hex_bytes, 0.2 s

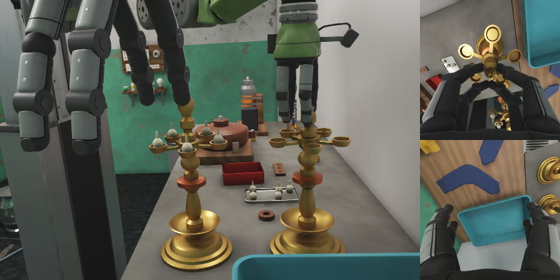R -69 50 288, 0 100 0, 31 0 95, 126, tips 18 -74 147, 18 74 147, -18 74 147, -18 -74 147. L 141 139 628, 0 100 0, -37 0 -93, 19, tips 19 18 146, 18 -17 146, -18 -7 146, -18 3 146. Base. Camera 391, -2 27 96, 100 6 0

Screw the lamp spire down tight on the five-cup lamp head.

80080080080080080000080080080080080080080080080080080080080C7AD801806807C82F8980384C82480079083980079D83E80087584C800800800
